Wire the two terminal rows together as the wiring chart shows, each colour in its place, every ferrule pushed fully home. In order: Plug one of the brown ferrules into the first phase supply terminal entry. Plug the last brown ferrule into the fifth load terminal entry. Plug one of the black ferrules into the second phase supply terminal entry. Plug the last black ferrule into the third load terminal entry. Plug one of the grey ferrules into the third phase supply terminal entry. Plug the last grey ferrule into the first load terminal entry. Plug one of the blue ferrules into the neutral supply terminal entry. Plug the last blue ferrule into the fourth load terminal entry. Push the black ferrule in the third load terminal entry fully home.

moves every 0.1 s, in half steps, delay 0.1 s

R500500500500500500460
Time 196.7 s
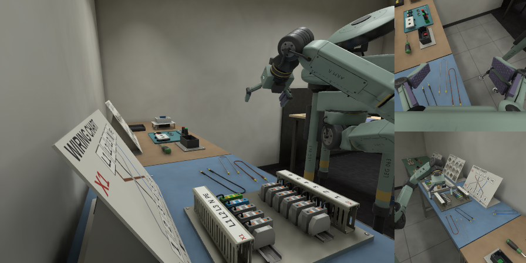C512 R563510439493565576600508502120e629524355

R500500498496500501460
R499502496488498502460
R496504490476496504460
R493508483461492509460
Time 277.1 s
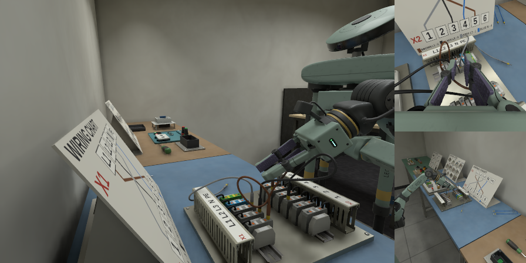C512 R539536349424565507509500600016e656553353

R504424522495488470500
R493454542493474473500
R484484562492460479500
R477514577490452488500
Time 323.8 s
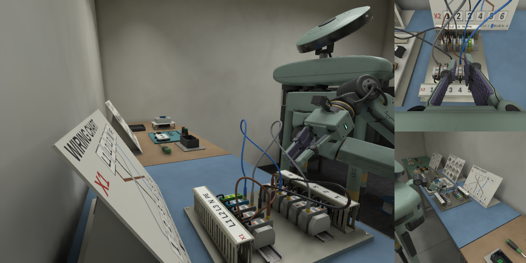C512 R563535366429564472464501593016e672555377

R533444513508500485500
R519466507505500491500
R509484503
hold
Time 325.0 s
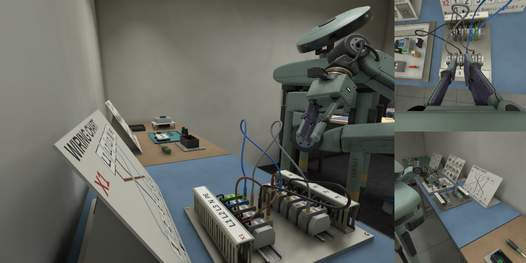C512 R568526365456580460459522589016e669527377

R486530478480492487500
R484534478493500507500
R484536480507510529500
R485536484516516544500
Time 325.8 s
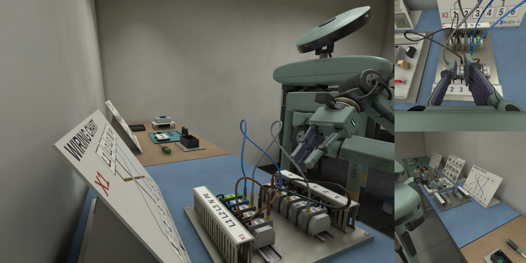C512 R562540359427561469463503593016e673563380

R498506498504504510500
R500502500
hold
hold
R495510497
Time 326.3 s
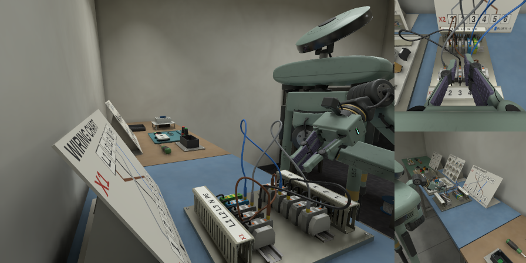C512 R562540359424559471465500594016e673567381

R489520496
R481532493
R474544490
R474544490
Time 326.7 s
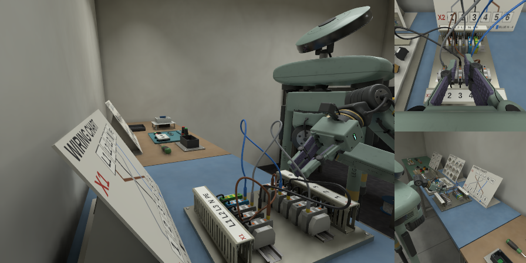C512 R558546357424559471465500594016e671572381

R476538492
R485526494
R491514495
hold
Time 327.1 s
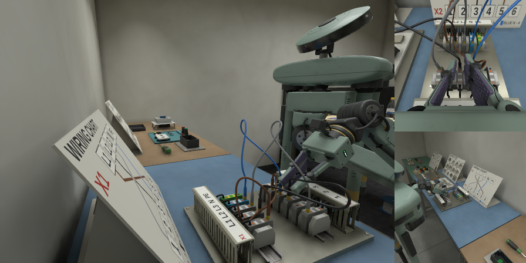C512 R554553356424559471465500594016e669576380

hold
R500500500
hold
R500500500500500500484
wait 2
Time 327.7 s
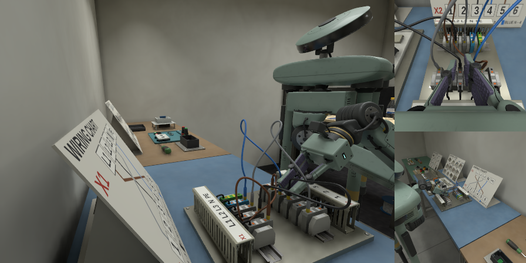C512 R554554355424559471465500594011e669576380

hold
hold
hold
hold
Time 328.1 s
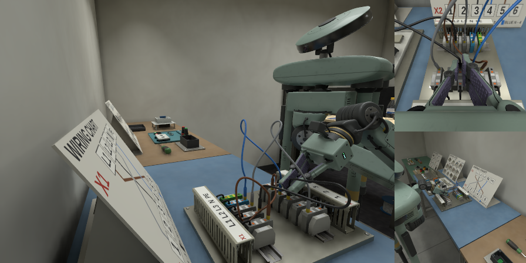C512 R554554355424559471465500594006e669576380

hold
R500504500
R500508500
R500512500
R498516500
R498520500
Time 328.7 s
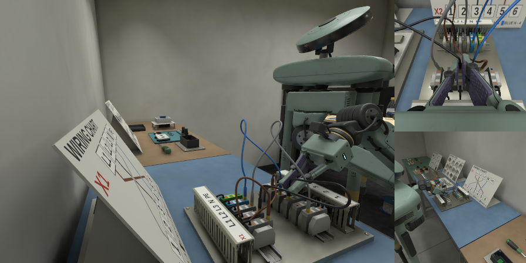C512 R554554355424558471464500593006e669577381

R498522500
R498526498
R498528498
hold
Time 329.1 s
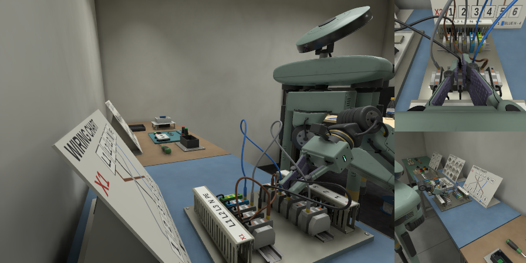C512 R554555356423557471465500594006e669579382

hold
R498512498
R498504498
R498502500
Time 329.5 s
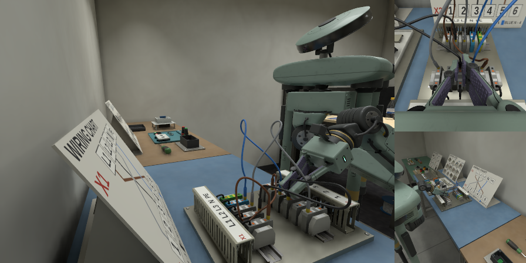C512 R554555355424558471465500594006e669578382

R498502500
hold
hold
R500502500500500500514
R500502500500500500510
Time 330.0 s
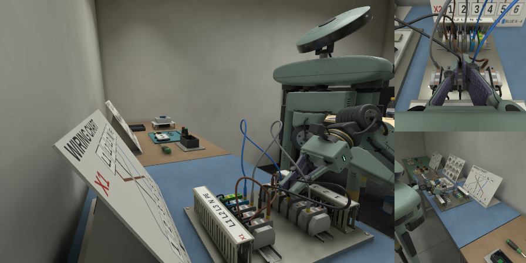C512 R554555355424559471464500593006e669577381

hold
R498502500
hold
hold
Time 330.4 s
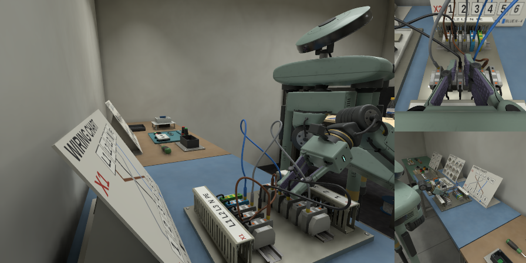C512 R554555355424559471465500593016e669577381

hold
hold
R507494503
R513484504
R524464508502500498500
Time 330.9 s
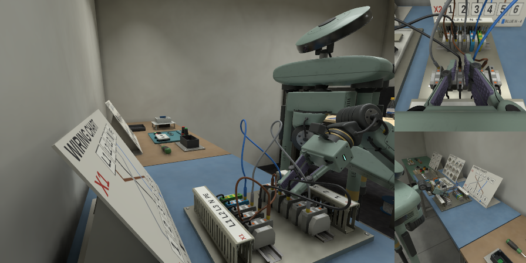C512 R555553356424559471464500593016e670576381

R533444513
R541426515503500491500
R545416517506500487500
R546418519507500483500
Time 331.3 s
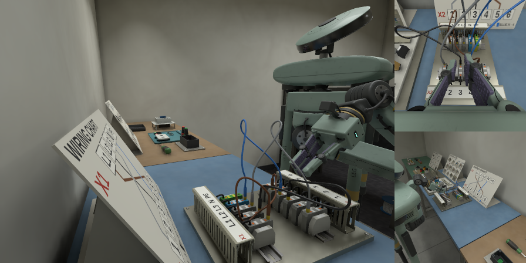C512 R564538359428564472464500593016e674561380

R543424517507500481500
R531446513506500485500
R517466507505500491500
R509484503
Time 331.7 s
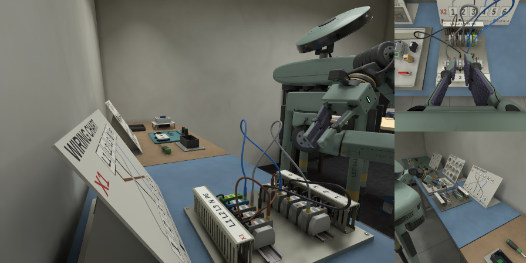C512 R571526362436572475464500593016e675545379

hold
hold
hold
hold
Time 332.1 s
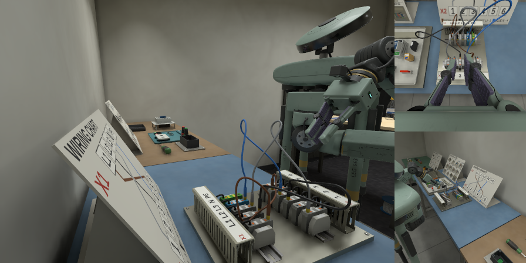C512 R571525362436573475464500593016e675544379

hold
hold
hold
hold
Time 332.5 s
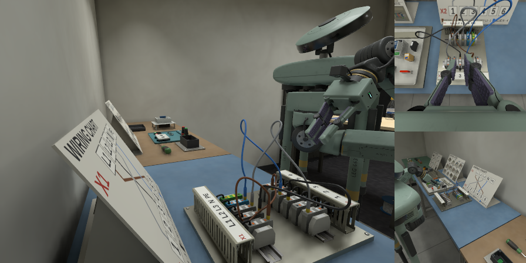C512 R571525362436573475464500593016e675544379

hold
hold
hold
hold
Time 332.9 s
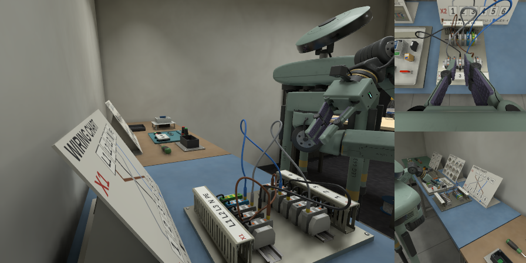C512 R571525362436573475464500593016e675544379

done
